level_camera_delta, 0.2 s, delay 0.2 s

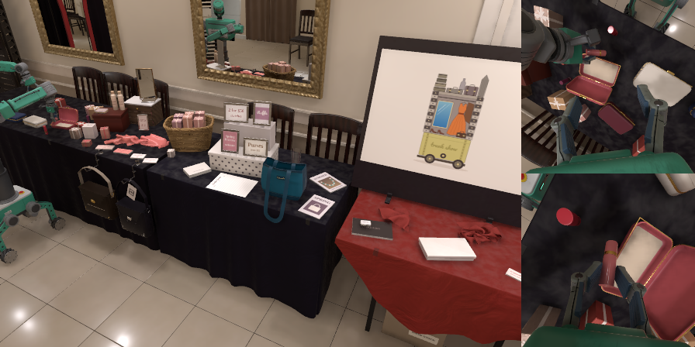R -1697 1245 2911, -10 99 12, 4 -12 99, 22. L -1815 1046 2972, 28 96 -4, -95 27 -18, 84. Base. Camera 1345, 0 52 85, 100 1 0

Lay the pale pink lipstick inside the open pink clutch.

R509511527501509532488 L511532536494470487489 B500500500
